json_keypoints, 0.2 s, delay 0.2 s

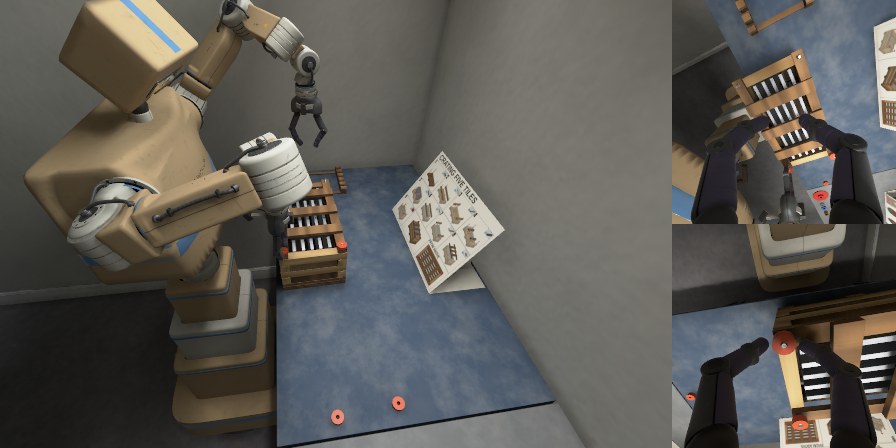R 278 -83 178, 0 0 -100, 19 98 0, 35, tips 0 -26 146, 0 26 147. L 380 209 350, 0 0 -100, 94 -34 0, 34, tips 0 26 146, 0 -25 146. Base. Camera 333 -691 821, 12 73 -68, 99 -14 2
{"right": {"points": [278.1, -82.5, 298.1, 273.2, -109.9, 178.2, 283.6, -55.7, 178.1], "thumb": [0.0, -26.2, 146.3], "index": [0.0, 25.7, 146.7]}, "left": {"points": [380.2, 209.3, 470.0, 405.5, 199.9, 350.0, 354.6, 218.4, 350.0], "thumb": [0.0, 25.5, 145.9], "index": [0.0, -25.2, 146.3]}, "base": [0.0, 0.0, 0.000]}

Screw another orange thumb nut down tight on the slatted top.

{"right": {"points": [277.8, -82.7, 297.6, 298.1, -102.0, 177.7, 258.3, -63.3, 177.6], "thumb": [0.0, -26.3, 146.2], "index": [0.0, 25.3, 146.7]}, "left": {"points": [380.2, 209.2, 469.9, 405.6, 199.9, 349.9, 354.7, 218.4, 349.9], "thumb": [0.0, 25.1, 145.4], "index": [0.0, -24.6, 146.2]}}
